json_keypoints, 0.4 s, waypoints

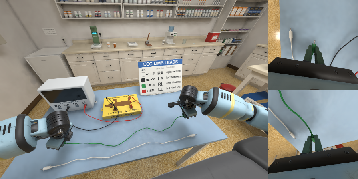R 415 -418 81, 2 -32 -95, 99 -10 6, 11. L 437 306 53, 8 38 -92, 97 -26 -3, 11. Base. Camera 160 -20 572, 75 -18 -63, -24 -97 0
{"right": {"points": [412.0, -379.5, 195.0, 399.5, -416.1, 80.3, 430.5, -419.1, 82.1]}, "left": {"points": [427.5, 260.1, 163.5, 451.9, 301.5, 52.4, 421.7, 309.6, 53.2]}, "base": [0.0, 0.0, 0.000]}

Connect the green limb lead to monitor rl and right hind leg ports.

{"right": {"points": [469.7, -334.8, 248.3, 480.0, -325.6, 128.7, 498.9, -331.3, 131.5]}, "left": {"points": [458.9, 259.4, 178.4, 490.2, 295.8, 67.9, 474.2, 308.1, 69.3]}}
